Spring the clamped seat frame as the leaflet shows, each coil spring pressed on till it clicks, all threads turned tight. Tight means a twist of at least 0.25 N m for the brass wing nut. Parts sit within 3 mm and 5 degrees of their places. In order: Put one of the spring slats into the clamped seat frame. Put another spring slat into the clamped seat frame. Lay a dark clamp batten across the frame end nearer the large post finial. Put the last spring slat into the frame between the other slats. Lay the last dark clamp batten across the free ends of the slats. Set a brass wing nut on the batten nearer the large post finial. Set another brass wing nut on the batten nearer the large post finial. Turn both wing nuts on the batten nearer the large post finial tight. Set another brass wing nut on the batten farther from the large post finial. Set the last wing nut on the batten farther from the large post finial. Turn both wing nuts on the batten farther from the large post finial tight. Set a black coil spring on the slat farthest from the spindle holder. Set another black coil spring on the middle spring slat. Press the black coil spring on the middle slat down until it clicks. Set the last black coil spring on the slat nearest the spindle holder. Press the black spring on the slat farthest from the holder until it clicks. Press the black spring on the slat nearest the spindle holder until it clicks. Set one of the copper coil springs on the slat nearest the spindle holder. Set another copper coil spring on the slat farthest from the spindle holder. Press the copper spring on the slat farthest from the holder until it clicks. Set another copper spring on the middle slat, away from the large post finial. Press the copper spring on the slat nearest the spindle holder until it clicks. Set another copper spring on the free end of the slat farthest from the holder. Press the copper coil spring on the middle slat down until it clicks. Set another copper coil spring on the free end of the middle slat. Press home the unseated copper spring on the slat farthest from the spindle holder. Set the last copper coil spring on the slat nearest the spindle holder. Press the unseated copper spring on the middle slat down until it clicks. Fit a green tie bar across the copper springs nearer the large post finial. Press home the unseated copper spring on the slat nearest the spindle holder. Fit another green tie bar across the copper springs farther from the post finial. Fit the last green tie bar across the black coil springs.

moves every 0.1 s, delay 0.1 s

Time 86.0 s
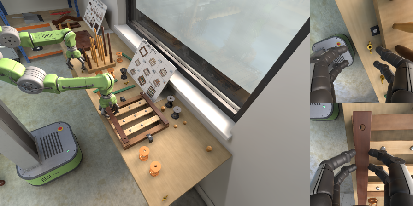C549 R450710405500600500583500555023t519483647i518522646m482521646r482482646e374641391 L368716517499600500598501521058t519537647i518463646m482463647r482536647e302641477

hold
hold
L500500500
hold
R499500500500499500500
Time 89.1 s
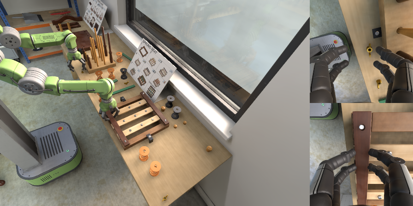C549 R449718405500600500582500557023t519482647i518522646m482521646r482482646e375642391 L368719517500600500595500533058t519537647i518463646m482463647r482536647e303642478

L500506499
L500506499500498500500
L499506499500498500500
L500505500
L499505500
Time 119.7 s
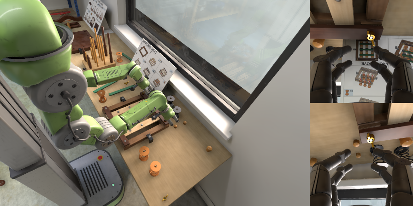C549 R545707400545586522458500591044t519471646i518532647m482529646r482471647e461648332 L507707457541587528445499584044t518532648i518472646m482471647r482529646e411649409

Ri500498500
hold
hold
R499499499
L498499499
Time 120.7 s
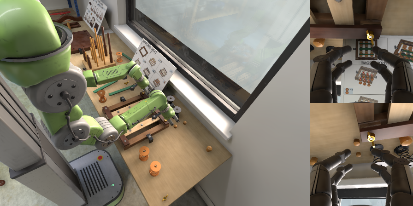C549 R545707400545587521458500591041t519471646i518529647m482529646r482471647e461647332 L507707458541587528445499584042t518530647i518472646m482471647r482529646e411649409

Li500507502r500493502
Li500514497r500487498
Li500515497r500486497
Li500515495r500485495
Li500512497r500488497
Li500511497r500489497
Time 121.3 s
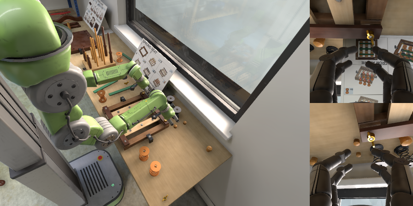C549 R545707400545587521458500591041t519471646i518529647m482529646r482471647e461647332 L507707458541587528445499584025t518530647i518488643m482471647r482513643e410649409

Li500511497r500490497
Li500509497r500490497
hold
hold
Lr500498499
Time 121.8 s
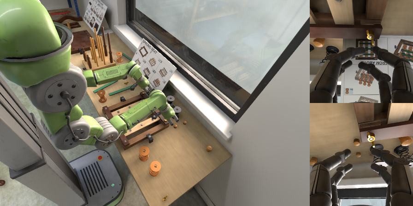C549 R545707400545587521458500591041t519471646i518529647m482529646r482471647e461647332 L507707458541587528445499584012t518529647i518501640m482471647r482499640e410649409

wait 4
L500499500
hold
hold
hold
Rt500513501m500493502
Rt500518498m500487498
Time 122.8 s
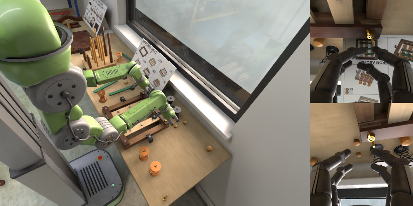C549 R545707400545587521458500591041t519471646i518529647m482529646r482471647e461647332 L507707458541587528445499584012t518529647i518502639m482471647r482498639e411649409

Rt500519497m500486497
Rt500520494m500485495
Rt500515495m500488496
Rm500489497
Rm500490497
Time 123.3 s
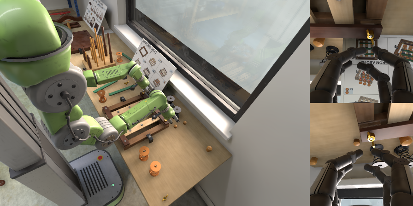C549 R545707400545587521458500591013t519499642i518529647m482511643r482471647e461647332 L507707458541587528445499584012t518529647i518502639m482471647r482498639e411649409

Rm500490497
hold
hold
R496500500493482503500 L496500499492481501500
R492501501486463506500m500499500 L493501499485462503500
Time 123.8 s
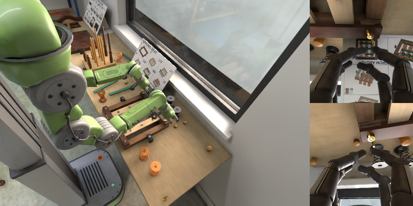C549 R545707400545587521458500591010t519503640i518529647m482499639r482471647e461647332 L507707458541587528445499584012t518529647i518502639m482471647r482498639e411649409

R491501502482454508500 L492501499481452505500
R491502502481454509500 L491502500480451505500
R491501502481454509500 L491502501480451505500
R490501503482453508500 L490502502481451505500
R489501503482453508500e527476529 L490501501481451505500e516490512
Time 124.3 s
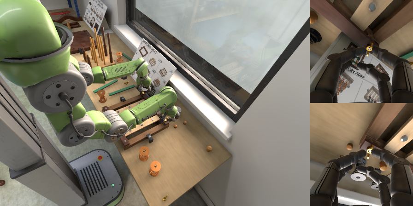C549 R540709401514598516405509529010t519503640i518529647m482498639r482471647e473641342 L502709458512598518401510511011t518529647i518502639m482471647r482498639e425644416

R490502503483456508500 L489502501481455505500e520487521
R493507502488472505500 L493508501487471504500
R496513500495491502500 L498513500495491502500
R498512499499510501500 L499512498499510500500
R500505499501524500500 L499505498500524499500
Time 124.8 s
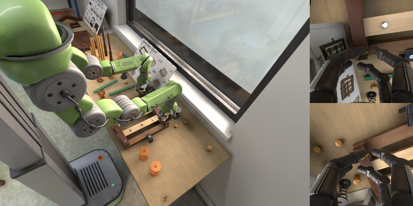C549 R536713402500600499402500479010t519503640i518529647m482498639r482471647e480634350 L498713458500600500409500459011t518529647i518502639m482471647r482498639e431640421

R499502498501537499500 L499501499501537500500
R499500499500546499500 L499500500501546500500
R499499499500550500500 L500499500500551500500
R500499500500551500500t499501500m500498499 L499499500500552500500i500502499r500497499
R499500499500552500500 L499499500500552500500i500504497r500495498
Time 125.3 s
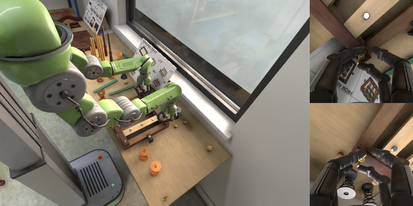C549 R536714402500600500414500551011t519501641i518529647m482499640r482471647e480635350 L498714458500600500405500532013t518529647i518500640m482471647r482500640e431640422

R499500499500552500500t498503500m500495497 L500500500500552499500i500506496r500492497
R499500499500552500500t498503500m500493496 L500500499500551500500i500508495r500490496
R499500500500551500500t498504500m500491495 L499499499501550500500i500510494r500489495
R500501500501543500500t499506499m500489494 L500500499500543500500i500512493r500488493
R500501499501535500500 L500500499500536500500
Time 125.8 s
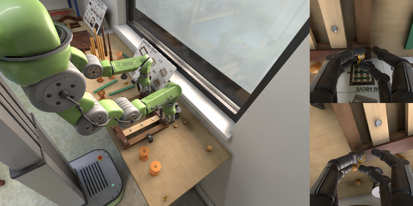C549 R536714402500600500478500598014t518499644i518529647m482501640r482471647e480637350 L498714458500600500458500591014t518529647i518499640m482471647r482501641e431639422

R500502499500531500500t501507494m500496498 L500500499500531500500
R499503499500530500500t501509492m500491495 L500501500500530500500i500508497r500492495
R499503499500528500500m500487492 L500501500500527500500i500512494r500487492
R499503500500524500500m500486492 L499501500500522500500i500514492r500486492
R499503500500515500500m500486493 L499502499500513500500i500514493r500486493
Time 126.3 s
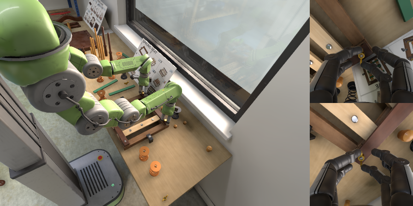C549 R536713402500600500537500593020t519492645i518529647m482506642r482471647e480637350 L498714458501600500515500599021t518529647i518493643m482471647r482508643e431639422

Rm500486493
Lr500484492
hold
Rt500511495m500489495 Lt500497500i500494503m500503500r500506503
R498503500499501501500t500504498m500496498 L500503499500501501500t500495500m500506500
Rt500499500i500501500m500501500 L500504500t500495500i500494503
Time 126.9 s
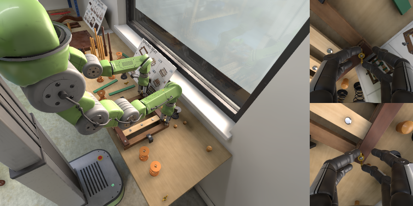C549 R536713402500600500544500590021t519491645i518529647m482507642r482471647e481637350 L498714458501600500522500597022t518528647i518490644m482473647r482511645e431639422

Rt500499500i500502500r500498500 L500501500t500495500m500505500
R499501499t500499500i500503500m500502501r500497500 L499497500501500500500t500496500i500492501r500507501
R499495498t500498500i500503500m500502500r500496500 L499493499
R500488496500498500500t500493500i500506500m500508501r500494500 L498489499r500505500
R502480492500494500500t500481501i500510500m500519503r500490500 L496482501500499500500
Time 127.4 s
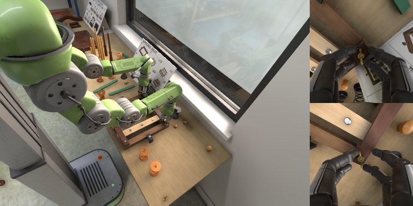C549 R536714402499600499545501589027t519488646i518531647m482510643r482469647e480637350 L499714458500600500523500597024t518521647i518481647m482478647r482519647e431639422

R504477486500489500500t499483501i500508500m500518503r500493500 L493478505500497500500
R508480479500482500500i500503500r500497500 L489481511500492500500
R510488471500476500500i500498500m500506501r500502500 L482488517500488500500
R513494465500470500500i500496500m500503501r500503500 L474494525500483500500
R515498460500466500500i500496500r500504500 L468497532500478500500
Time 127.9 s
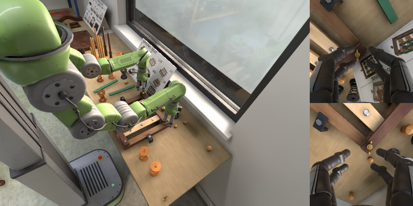C549 R539705393500600500521500598053t518470647i518539647m482529646r482462647e479638345 L494705462500600500513500599026t518521647i518479647m482478647r482521647e428639422

R516499459500465500500i500495500r500505500 L463499537500475501500
R515500459499465500500i500495500r500505500 L461501538500474501500
R515500460499465500500r500504500 L462506538500474500500
R514500461499466500500 L464513536500476500500
R512499467500472500500 L469520531501480500500
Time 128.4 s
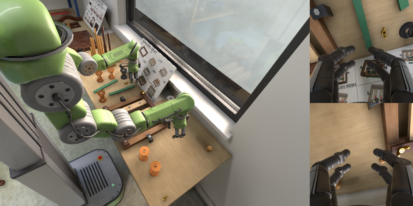C549 R546704373500600500461500592047t518469647i518532647m482530647r482468647e479638336 L477706481500600500470500596026t518521647i518479647m482479647r482521647e421640428

R509500473499478500500 L475524523501484500500
R507499482499484500500 L483521516501489500500
R504499489499490500500 L490514509501493500500
R501499494 L495506504
R500500497500499500500
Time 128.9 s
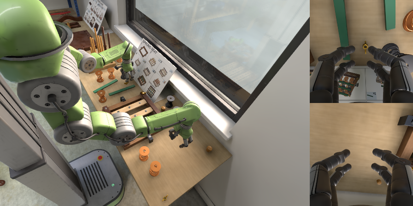C549 R551704360499600499430500572046t518469647i518532647m482530647r482469647e479638332 L466716493500600500446500584026t518521647i518479647m482479647r482521647e418641434

L499499499500500500500
hold
L500499499
hold
hold
L499501500
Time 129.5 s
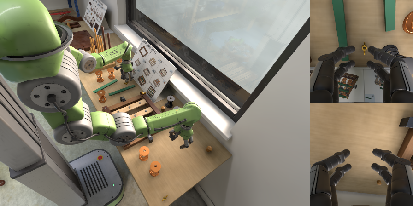C549 R551704360499600500430500572046t518469647i518532647m482530647r482469647e480638332 L466716493500600500446500584026t518521647i518479647m482479647r482521647e418640434

L499503500500499500500
L498504499500498500500
L498505499
L498506499501498500500
L499505499501498500500
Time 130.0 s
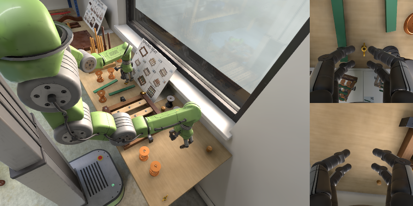C549 R551704360499600500430500572046t518469647i518532647m482530647r482469647e480638332 L466719493500600500445500583026t518521647i518479647m482479647r482521647e418641434

L499505499
L498505499500499500500
L498505499
L499505499
L500505500
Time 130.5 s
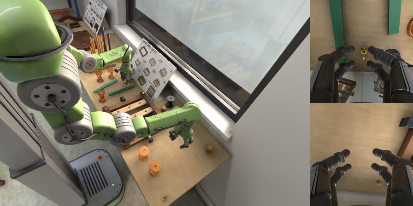C549 R551704360499600500430500572046t518469647i518532647m482530647r482469647e480638332 L465722493500600500443499582026t518521647i518479647m482479647r482521647e419641434

L499505500500499500500
L499505499
L499505499
L499505499
L499505499
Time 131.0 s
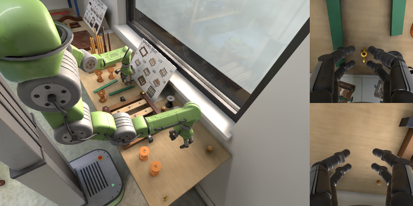C549 R551704360499600500430500572046t518469647i518532647m482530647r482469647e480638332 L465725493499600500442500581026t518521647i518479647m482479647r482521647e419641435

L499504499
hold
hold
hold
L499500499t500495500i500506500m500506500r500495500
L499501499500500499500
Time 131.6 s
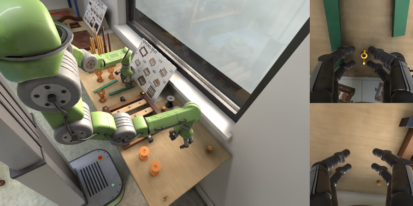C549 R551704360499600500430500572046t518469647i518532647m482530647r482469647e480638332 L465726493499600500442499581024t518520647i518480647m482479647r482520647e419640435

Lt500495500i500506500m500506500r500495500
L500500499t500495500i500506500m500506500r500495500
Lt500495500i500506500m500506500r500495500
Lt500495500i500506500m500506500r500495500
Lt500495500i500506500m500506500r500495500
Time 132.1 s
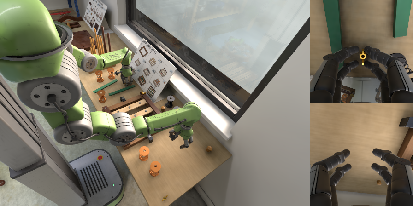C549 R551704360499600500430500572046t518469647i518532647m482530647r482469647e480638332 L465727493500600500442500581008t518512647i518488647m482488647r482513647e419641435

Lt500495500i500506500m500506500r500495500
Lt500495500m500506500r500495500
Lt500498499i500504498m500503499r500498499
Lt500489494i500518491m500517491r500484492
Lt500479488i500531480m500530481r500470482
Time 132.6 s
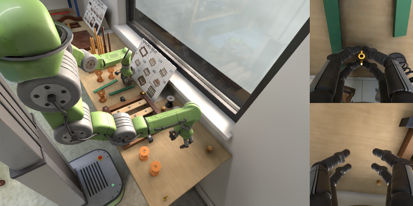C549 R551704360499600500430500572046t518469647i518532647m482530647r482469647e480638332 L465727493500600500442500581000t518508647i518493647m482493647r482509647e419641435

Lt500473483i500538472m500537473r500462474
hold
Lr500464475
hold
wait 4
L499494499500498500500
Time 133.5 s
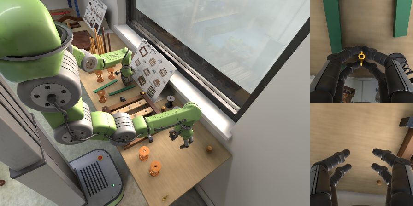C549 R551704360499600500430500572046t518469647i518532647m482530647r482469647e480638332 L465727493500600500442500581000t518507646i518494646m482494646r482507646e419641435

L498487498500496500500
L497476496500490500500
L497467495500484500500
L496461492500476500500
L495461490500470500500
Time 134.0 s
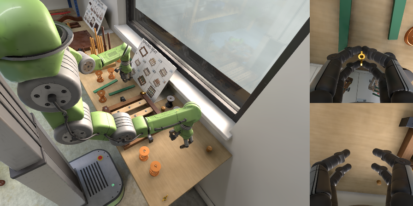C549 R551704360499600500430500572046t518469647i518532647m482530647r482469647e480638332 L464714492501600501425500567000t518507646i518494646m482494646r482507646e416642431

L494470489499465500500
L494480489499462500500
L494491489499462500500
L494496490499464500500
L494499491499469500500
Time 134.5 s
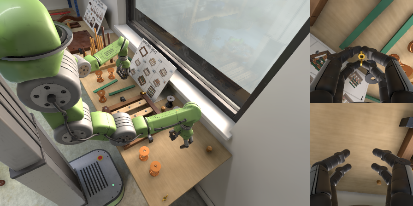C549 R551704360499600500430500572046t518469647i518532647m482530647r482469647e480638332 L461705486501600501400501509000t518507646i518494646m482494646r482507646e412644426

L495500492499475500500
L497500495500483500500
L498499497500490501500
L499499498
L499499499500499500500
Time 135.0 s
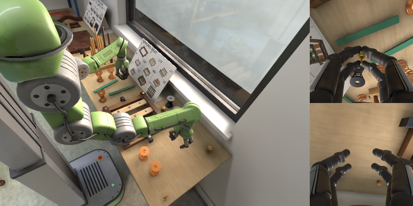C549 R551704360499600500430500572046t518469647i518532647m482530647r482469647e480638332 L460705484500600500402500481000t518507646i518494646m482494646r482507646e411645424

hold
hold
B498498500
B491492500
B481484499
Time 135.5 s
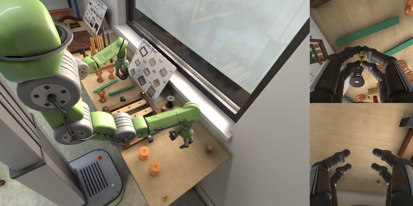C549 R551704359499600499430500572046t518469647i518532647m482530647r482469647e479638330 L460706483500600500402500481000t518507646i518494646m482494646r482507646e410645422

L499498496 B471476499
B463469499
B456463498
B451459498
B448456498
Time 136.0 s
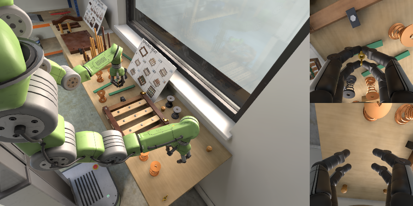C549 R543704333499600500431500572046t518469647i518532647m482530647r482469647e472638305 L453705458500600500402500481000t518507646i518494646m482494646r482507646e404645398

B448456499
B450458498
B454461498
B460466498
B467472499
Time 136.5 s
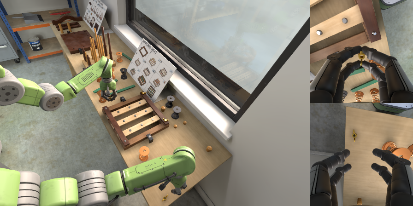C549 R535704303499600500431500572046t518469647i518532647m482530647r482469647e465638279 L445705429500600501402500482000t518507646i518494646m482494646r482507646e397645372

B476480499
B487489500
hold
L500502504
R500500503
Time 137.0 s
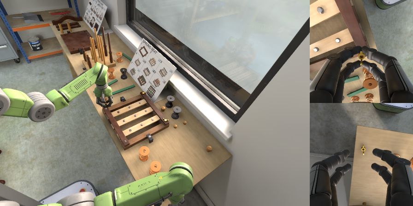C549 R532704292499600500431500573046t518469647i518532647m482530647r482469647e461638266 L442705418500600501402500482000t518507646i518494646m482494646r482507646e393645359

hold
hold
hold
hold
hold
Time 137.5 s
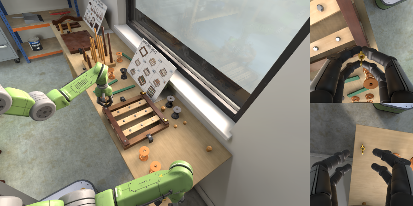C549 R532704293499600500431500573046t518469647i518532647m482530647r482469647e460638266 L442705418500600500402500482000t518507646i518494646m482494646r482507646e393645359

hold
R500505504500499500500
R500511506500498499500
R500519506
R500525504501499499500
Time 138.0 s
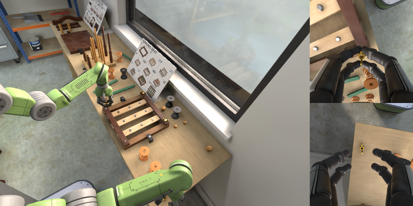C549 R533707295500600499430500571046t518469647i518532647m482530647r482469647e461638266 L443705419500600500402500482000t518507646i518494646m482494646r482507646e393645359

R500522502
R499516500
hold
R498502499500500500500
hold
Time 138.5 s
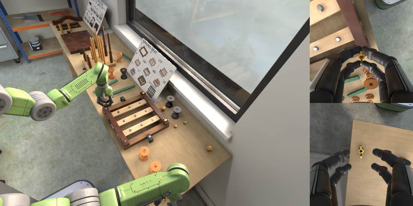C549 R533716296500600500430500571046t518469647i518531647m482530647r482469647e462640267 L443705418500600500402500482000t518507646i518494646m482494646r482507646e393645359

hold
R499509498t500503500i500497500m500497500r500503500 L495503500500499500500
R500518497t500505500i500495500m500495500r500505500 L493508500500498500500
R499522498i500495500m500495500r500505500 L493511500
R500518499500501499500t500505500i500495500m500495500r500505500 L496510500
R499514499t500505500i500495500m500495500r500505500
